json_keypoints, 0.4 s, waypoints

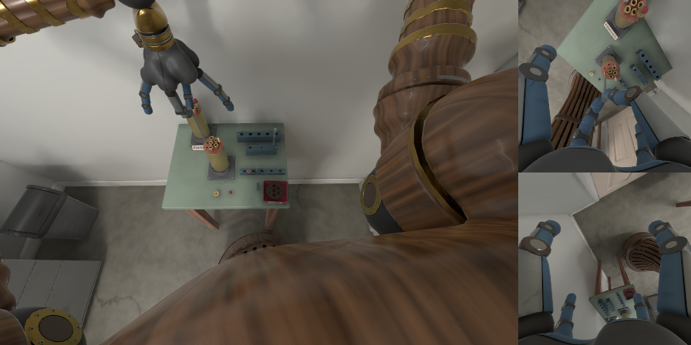R 108 -751 427, 0 0 -100, 0 100 0, 195, tips 0 -110 179, 109 0 179, 0 109 179, -109 0 179. L 541 10 405, -1 0 -100, 95 -32 -1, 6, tips 0 12 178, 116 0 177, 0 -14 178, -116 0 177. Base. Camera 93 -26 828, 40 -16 -90, -37 -93 0
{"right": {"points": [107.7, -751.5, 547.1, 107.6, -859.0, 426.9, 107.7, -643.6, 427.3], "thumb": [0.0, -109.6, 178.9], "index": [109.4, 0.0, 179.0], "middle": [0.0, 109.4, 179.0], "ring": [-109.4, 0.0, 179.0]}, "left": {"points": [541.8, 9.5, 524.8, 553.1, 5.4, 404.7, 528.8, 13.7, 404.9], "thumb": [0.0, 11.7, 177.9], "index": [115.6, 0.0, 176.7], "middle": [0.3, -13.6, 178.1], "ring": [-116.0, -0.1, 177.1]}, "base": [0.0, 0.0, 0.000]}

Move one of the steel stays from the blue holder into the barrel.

{"right": {"points": [108.2, -751.3, 547.2, 108.1, -858.8, 426.9, 108.2, -643.4, 427.4]}, "left": {"points": [543.1, 11.3, 519.4, 551.7, 8.0, 399.3, 532.8, 14.5, 399.5], "thumb": [0.0, -3.3, 167.8], "index": [115.2, 0.0, 176.9], "middle": [0.3, 9.6, 162.8], "ring": [-115.9, -0.1, 177.1]}, "base": [0.0, 0.1, 0.000]}
